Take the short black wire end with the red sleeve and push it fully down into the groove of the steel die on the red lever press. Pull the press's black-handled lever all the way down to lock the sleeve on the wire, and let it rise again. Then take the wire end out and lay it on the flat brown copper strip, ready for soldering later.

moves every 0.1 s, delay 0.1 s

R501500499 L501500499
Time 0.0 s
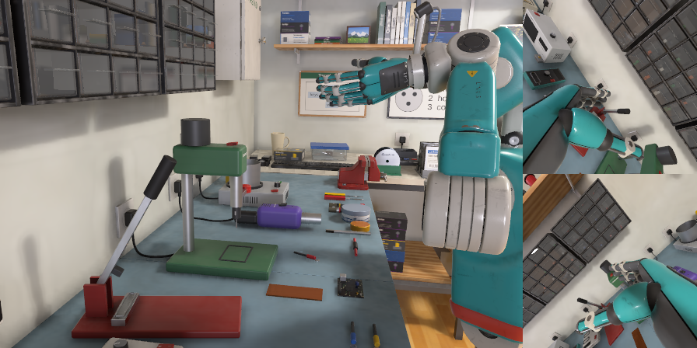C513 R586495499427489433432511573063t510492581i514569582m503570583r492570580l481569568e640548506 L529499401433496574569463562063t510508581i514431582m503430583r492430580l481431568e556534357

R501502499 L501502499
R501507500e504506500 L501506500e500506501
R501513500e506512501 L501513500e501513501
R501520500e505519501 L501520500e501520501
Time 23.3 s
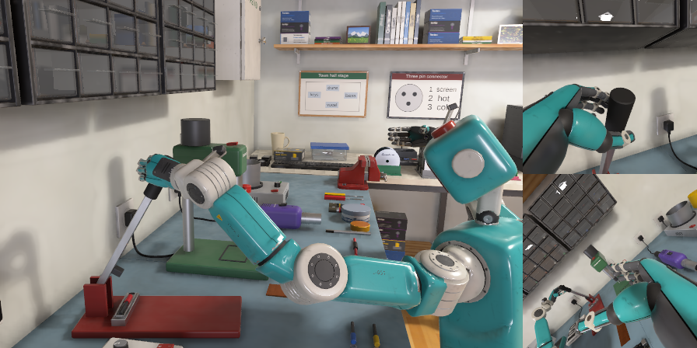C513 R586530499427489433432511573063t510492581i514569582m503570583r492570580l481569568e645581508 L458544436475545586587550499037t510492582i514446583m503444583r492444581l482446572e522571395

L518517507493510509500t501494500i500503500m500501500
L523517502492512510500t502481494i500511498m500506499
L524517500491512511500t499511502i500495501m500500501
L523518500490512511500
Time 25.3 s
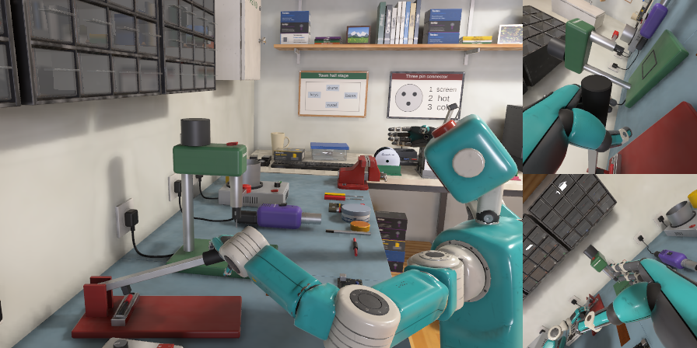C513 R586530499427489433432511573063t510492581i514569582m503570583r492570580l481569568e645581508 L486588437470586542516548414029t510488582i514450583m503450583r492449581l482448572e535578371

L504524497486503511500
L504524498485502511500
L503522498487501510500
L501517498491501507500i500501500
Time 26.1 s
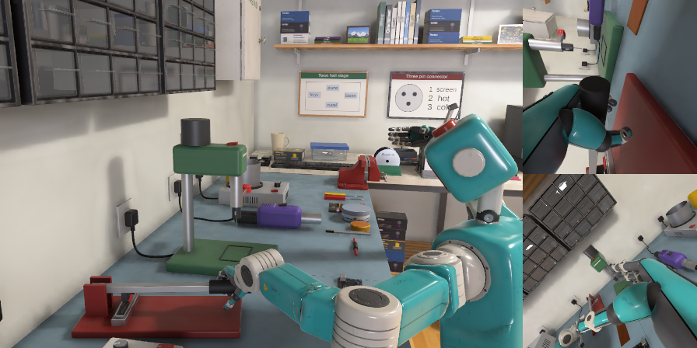C513 R586530499427489433432511573063t510492581i514569582m503570583r492570580l481569568e645581508 L487605435450585516503521402029t510488582i514450583m503450583r492449581l482448573e536577370

L500508498498500503500
Li499500501
hold
L499507498499500502500
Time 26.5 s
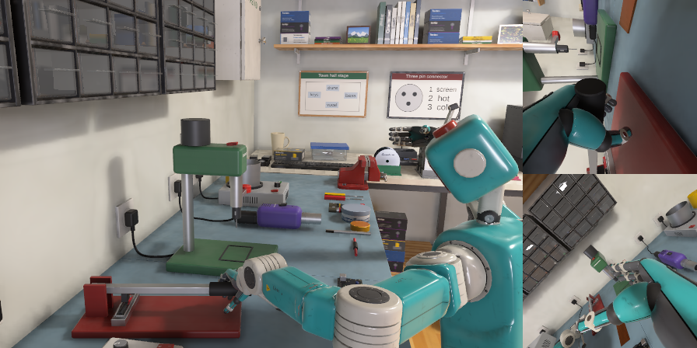C513 R586530499427489433432511573063t510492581i514569582m503570583r492570580l481569568e645581508 L487606436447583514502518402029t510488582i514450583m503450583r492449581l482449572e536576371

Li500502500
hold
L499506498500500502500i501502499
L499500498502500499500
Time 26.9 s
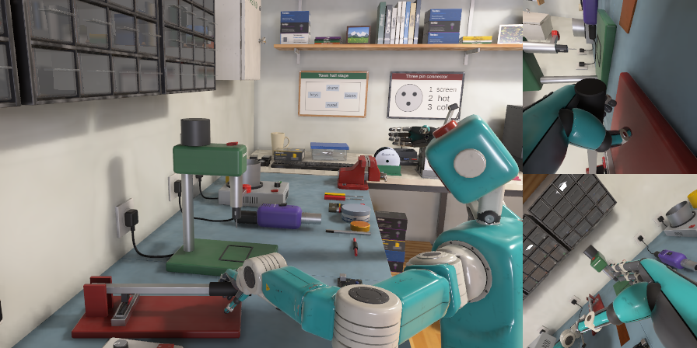C513 R586530499427489433432511573063t510492581i514569582m503570583r492570580l481569568e644581508 L487606436447584514502518402029t510488582i513450583m503450583r492449581l482449572e536576371

L499493498506500496500l500501501
L499482499510499493500
L500473499513499490500
L499470499515499489500l499501500
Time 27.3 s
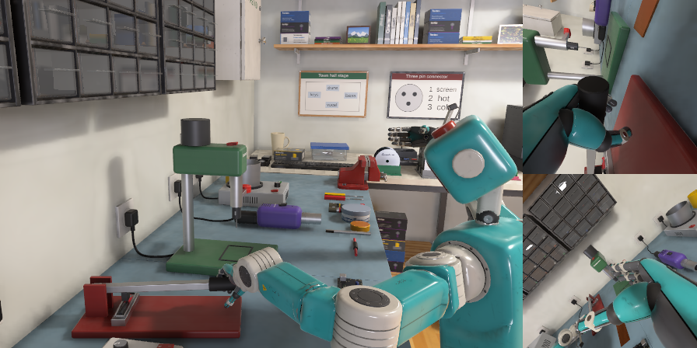C513 R586530500427489433432511573063t510492581i514569582m503570583r492570580l481569568e645581508 L487601436455586522505527404028t510488582i514451583m503450583r492449581l483448572e536577371

L498470500516498488500
L497471500516497488500
L496473500516497488500
L495473500516496489500l499502500
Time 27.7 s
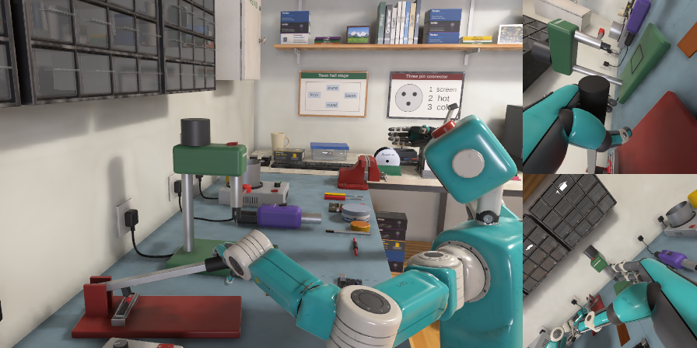C513 R586530499427489433432511573063t510492581i514569582m503570583r492570580l481569568e645581508 L486590437468587539514545412028t510488582i514450583m503450583r492449581l482448572e536578371

L494473500516495489500t500506500i500494500m500494500r500494500l499496500
L493473500516494488500t500510500i500489500m500490500r500491500l498491499
L492474500516494488500t500509500i500488500
L491474500516494489500i500491499l500495499
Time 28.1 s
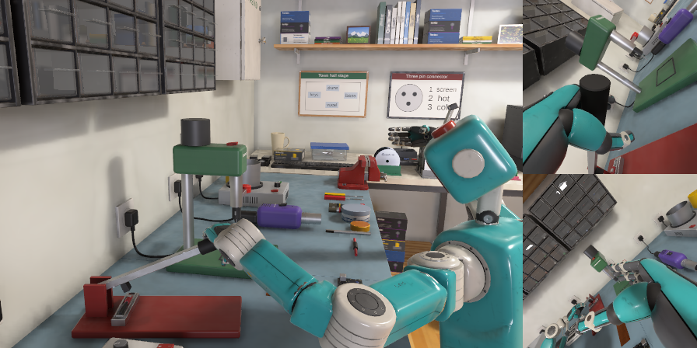C513 R586530499427489433432511573063t510492581i514569582m503570583r492570580l481569568e645581508 L483579438479581555529559425042t510495582i514442583m503443583r492443581l481442572e534578373

L490474501515493489500i500495499
L489475501514492489500i500498500
L488476501514492489500
L487477501514491489500i500502501
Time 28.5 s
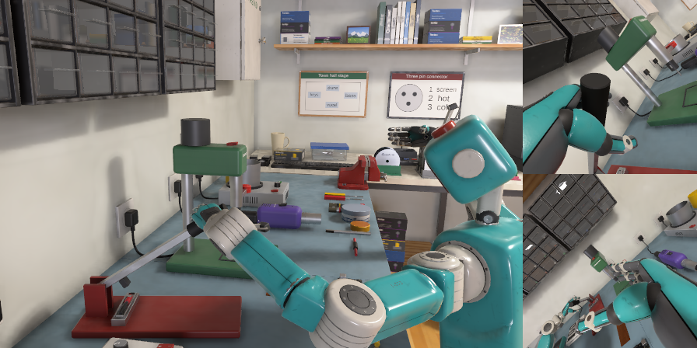C513 R586530499427489433432511573063t510492581i514569582m503570583r492570580l481569568e645581508 L478569439484571569546567442051t510498582i514435582m503440583r492441581l481439571e531578376

L486477501513490489500i500503501l500501500
L485478501512490489500i500504501
L484478501512490489500i500504500l501500500
L483479501511489489500l500499500
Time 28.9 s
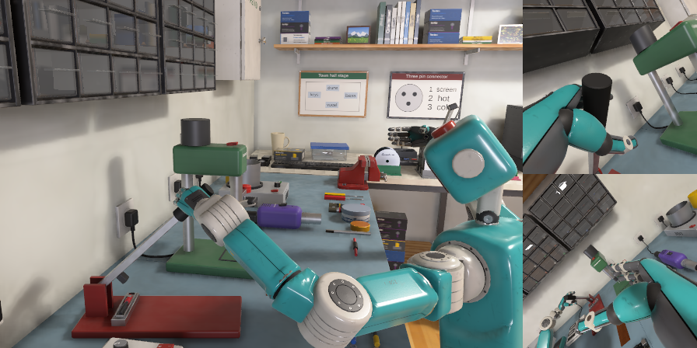C513 R586530499427489433432511573063t510492581i514569582m503570583r492570580l481569568e645581508 L472560439485560579564567462049t510498582i514438583m503440583r492441581l482440571e528578381

L482479501511489489500i500503500
L481480501510488489500
L480481500510488489500
L481480496509488489500
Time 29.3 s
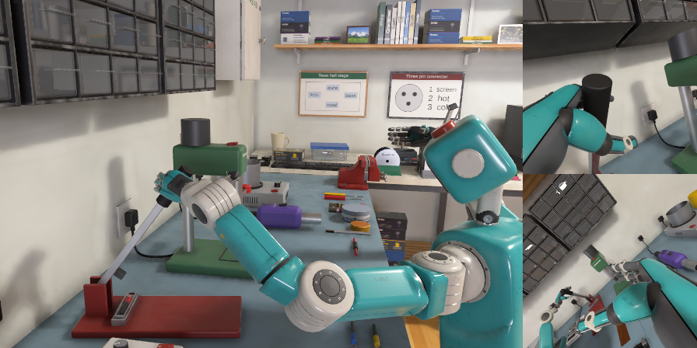C513 R586530499427489433432511573063t510492581i514569582m503570583r492570580l481569568e645581508 L463551440481550584579559483048t510498582i514441583m503440583r492441581l482439571e524577389

L484480491508489490500
L495481482505493494500
L505483476502497498500i500499500
L508487476
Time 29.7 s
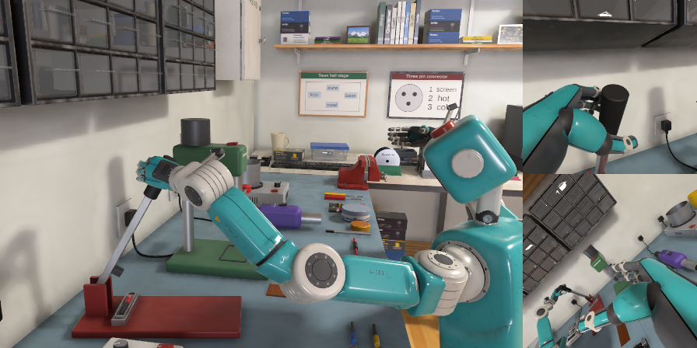C513 R586530499427489433432511573063t510492581i514569582m503570583r492570580l481569568e645581508 L458543435476544586587550499047t510498582i514442583m503440583r492441581l482439571e522572396

L506491482
L504495491
hold
hold
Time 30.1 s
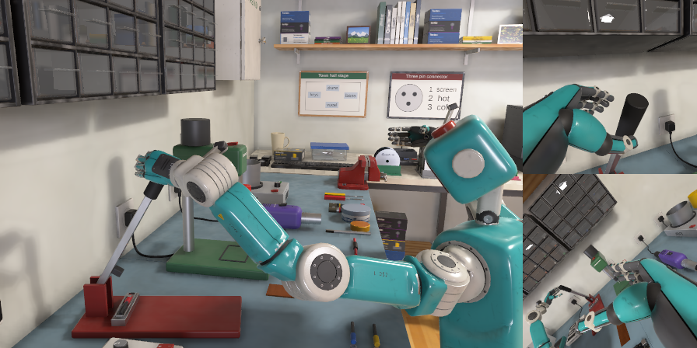C513 R586530499427489433432511573063t510492581i514569582m503570583r492570580l481569568e645581508 L459540429475544586587550499048t510498582i514441583m503440583r492441581l482439571e523570394

hold
Ll500501500
Lt500501500i499498500m500504499
Lt500504501i498495500m500515494r500511497l501505502
Lt500507500i497492499m501528480r501527486l503521500
Lt500508499i497492499m501526470r502532470l505534487
Lr502521468l504530471
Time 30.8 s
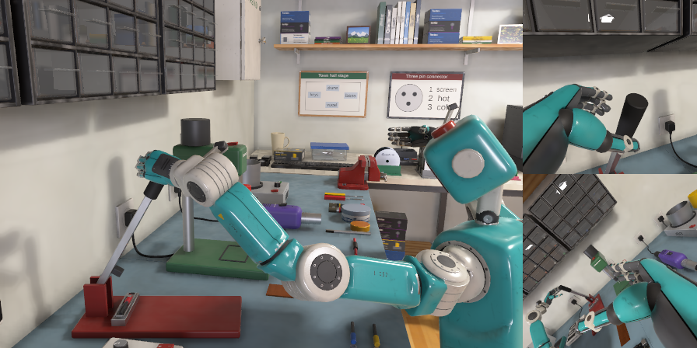C513 R586530499427489433432511573063t510492581i514569582m503570583r492570580l481569568e645581508 L459540429475544586587550499047t509502583i512436583m502456576r492453577l483445573e523570394

Lr501508479l502514469
Lm500501495
Lm500500497l499499492
L502500499499499500500t501493501i500505501r500499497
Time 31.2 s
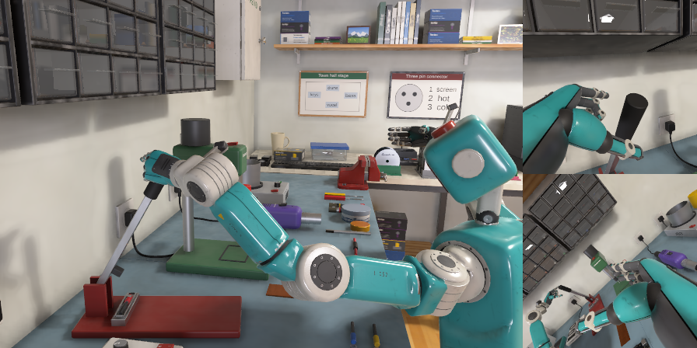C513 R586530499427489433432511573063t510492581i514569582m503570583r492570580l481569568e645581508 L459540429475544586587550499047t509507581i510431582m504471551r494474547l486475542e523570394

L500509499496498500500t501485501i500512501l500500499
L496520498493495500500t500486501i499514501
L493532497489493500500t500488500i500512500r500500499
L491541497486491500500t500492500i500511500
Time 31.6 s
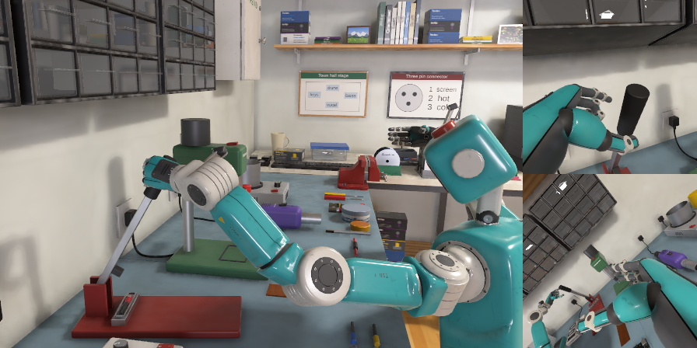C513 R586530499427489433432511573063t510492581i514569582m503570583r492570580l481569568e645581508 L458545428472549583587550499030t510496582i510441583m504471549r494473544l486474539e523572393

L490545497484490500500t500493500i500504500
L490546497484490500500t500495500i500505500
L490546498484490499500t500491498i501514497m500500499l500500499
L490546498484489499500t500498500i500503500m501500500l501500500
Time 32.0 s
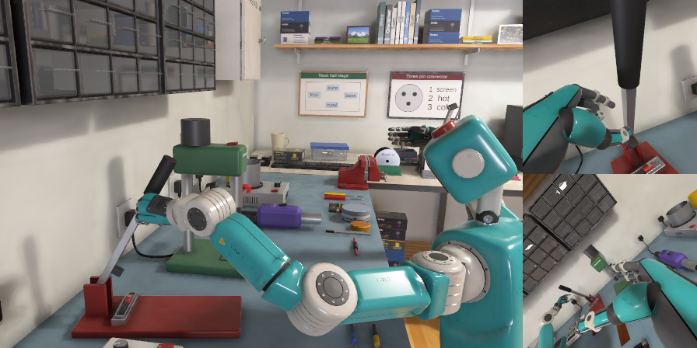C513 R586530499427489433432511573063t510492581i514569582m503570583r492570580l481569568e645581508 L453563427462565566587550501017t510487582i510450583m504471549r494473544l486474539e525577387

L489546498484489499500l501500500
L488546498485490499500l500500501
L487542501490490497500
L485536506497491495500e490505520
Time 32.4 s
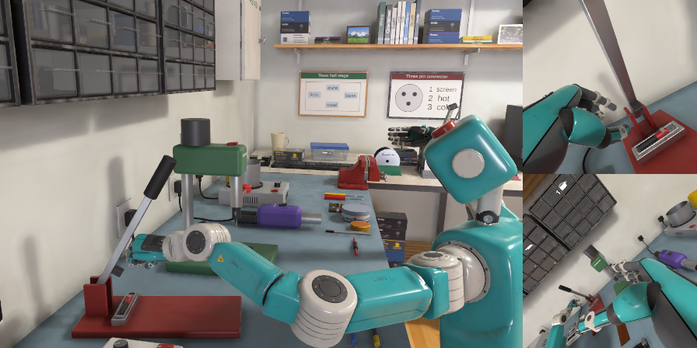C513 R586530499427489433432511573063t510492581i514569582m503570583r492570580l481569568e645581508 L448583426455578543587548503013t510485582i510453583m505471549r494473543l486474539e525580386

L484528510505491494500
L484521512509492493500m499500500
L487519511509493493500
L491516508508495495500
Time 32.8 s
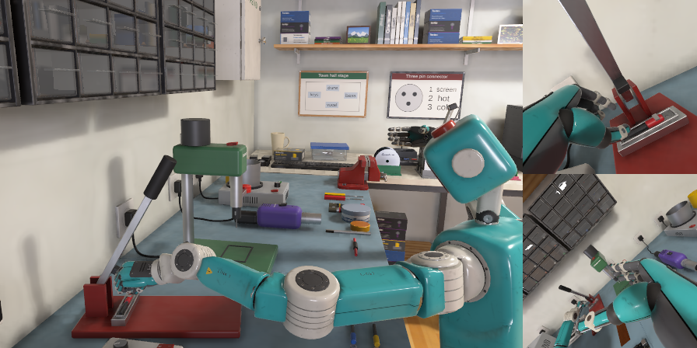C513 R586530499427489433432511573063t510492581i514569582m503570583r492570580l481569568e645581508 L440596429457581540590540516013t510485582i510453583m504471549r494473543l486474540e521582396

L497509504
L501502501
L503499499500500500500
hold
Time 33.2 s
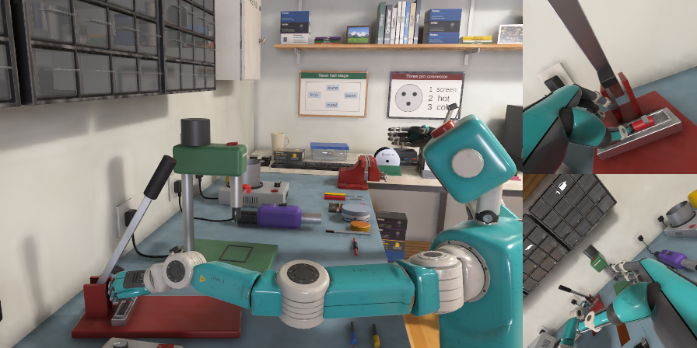C513 R586530499427489433432511573063t510492581i514569582m503570583r492570580l481569568e645581508 L437601431459580544591535522014t510485582i510453583m504471549r494473543l486474540e520583403

hold
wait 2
L503498500
hold
hold
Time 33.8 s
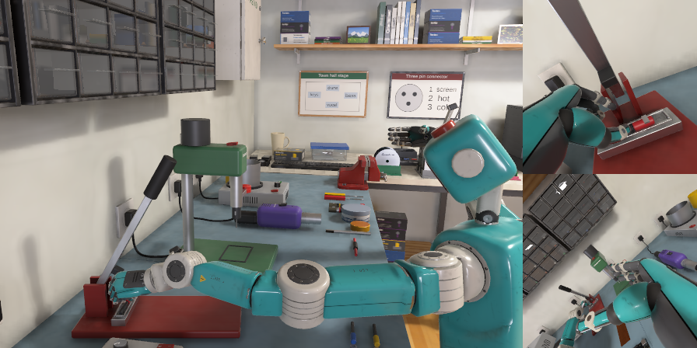C513 R586530499427489433432511573063t510492581i514569582m503570583r492570580l481569568e645581508 L437601431459580544591535522014t510485582i510453583m504471549r494473543l486474540e520583403

hold
L504503500
L505507501501500500500
L505509500
L504507499
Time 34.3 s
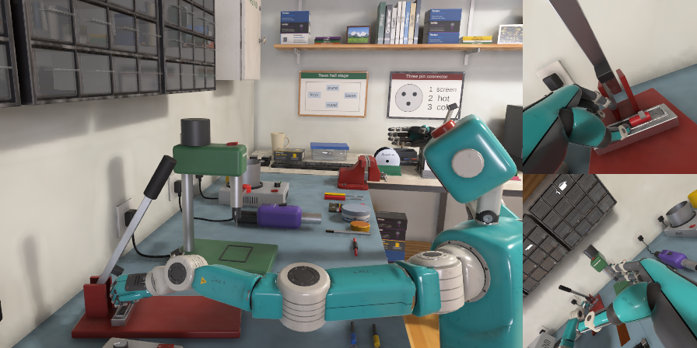C513 R586530499427489433432511573063t510492581i514569582m503570583r492570580l481569568e645581508 L438603432459579545591534522014t510485582i510453583m504471549r494473543l486474540e520584402

L503504500
hold
hold
L502500500t499495500i500506500
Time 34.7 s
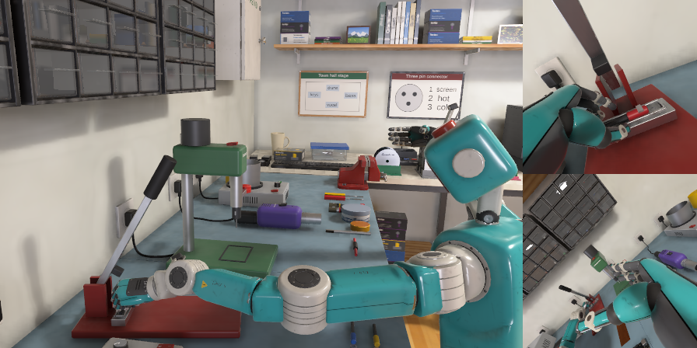C513 R586530499427489433432511573063t510492581i514569582m503570583r492570580l481569568e645581508 L438604432459579545591534522013t510485582i510453583m504471549r494473543l486474540e520584401

hold
Lt499495500i500507500
Lt499500500i500507500
Li501507500
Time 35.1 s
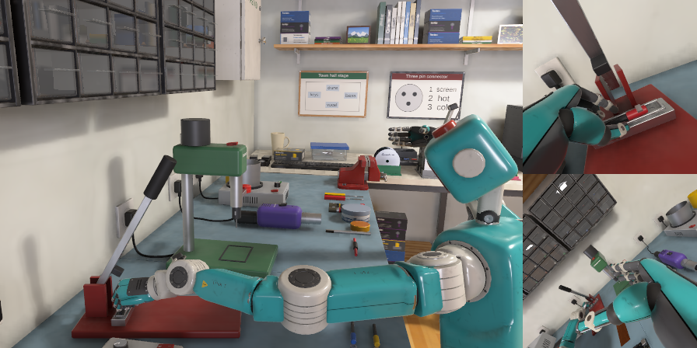C513 R586530499427489433432511573063t510492581i514569582m503570583r492570580l481569568e645581508 L439604432459579545591534522008t510483583i510459583m504471549r494473543l486474540e520584401

Li501507499
Lt500493499i501506498l500500499
Lt500488497i501509496m500500498r500500498l500500498
Ll501500498
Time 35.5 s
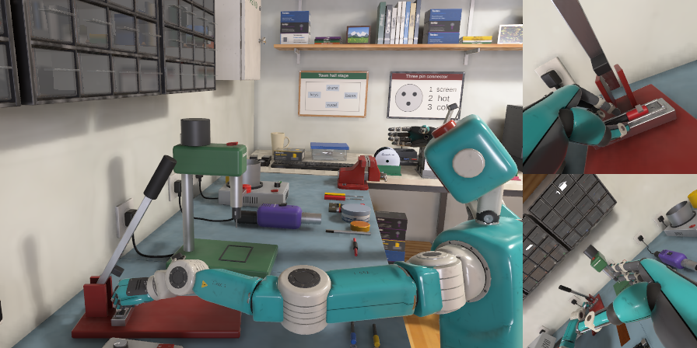C513 R586530499427489433432511573063t510492581i514569582m503570583r492570580l481569568e645581508 L439604432459579545591534522006t511483583i511463583m504471549r494473543l486474539e520584401

Lt500488497i501507497
L501499499m500500498r500500498l501500498
L501496499
L501492499500499500500t501488497m500500498r500500498
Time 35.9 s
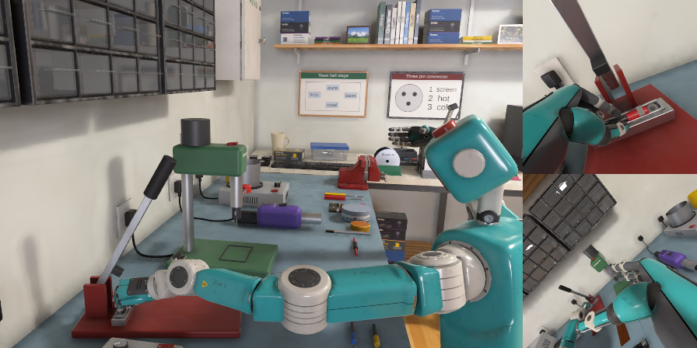C513 R586530499427489433432511573063t510492581i514569582m503570583r492570580l481569568e645581508 L439604432459580545591534522004t510483583i511466582m504471547r494473541l486474537e520584401

L503489499m500500498l500500499
L505490499t502491497i501505498
L505493499t502493498i501504498r500499499l500499499
Li501505498r500499500l500499500
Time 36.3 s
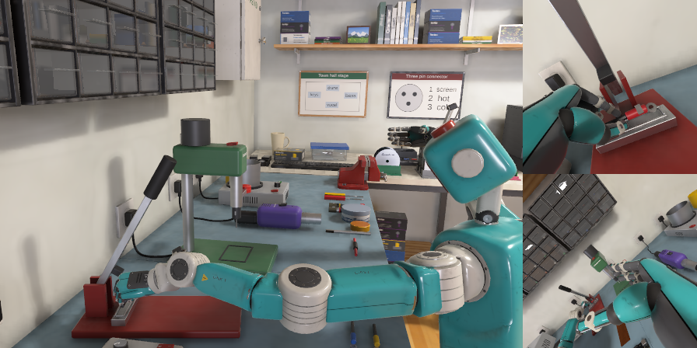C513 R586530499427489433432511573063t510492581i514569582m503570583r492570580l481569568e645581508 L439601432459580544591534523003t510480582i511464583m504471545r494473540l486474536e520583400

Lt500494499i501506498
hold
hold
L507497500500504503500
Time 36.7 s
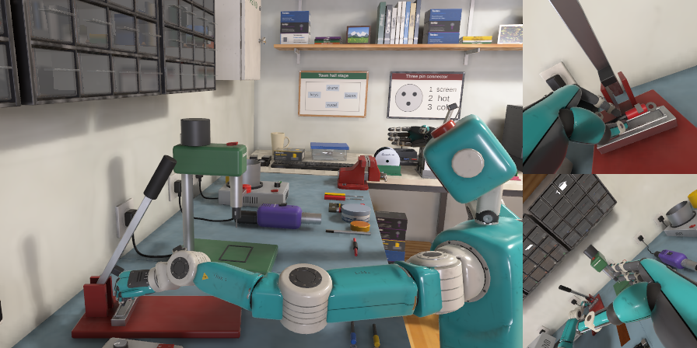C513 R586530499427489433432511573063t510492581i514569582m503570583r492570580l481569568e645581508 L439601432459580544591534523003t510481583i511464583m504471544r494473540l486473536e520583400

L513494500500508506500
L520491499499511508500
L525490499499514510500
L527490500500516511500
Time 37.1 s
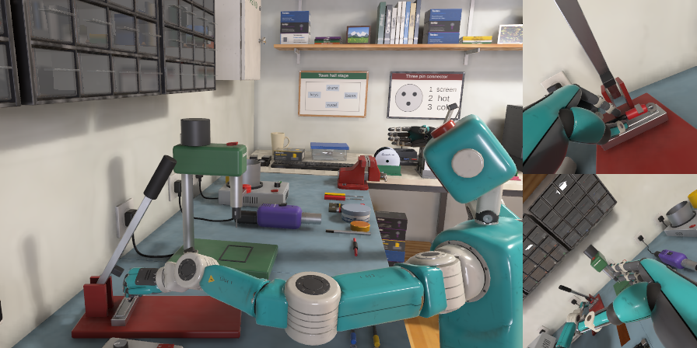C513 R586530499427489433432511573063t510492581i514569582m503570583r492570580l481569568e645581508 L444598432458576549590542512003t510481583i511464583m504471544r494473540l486473536e522583392

L528490502500517510500
L528492504499517508500
L528494505498518506500
L527496506498519504500
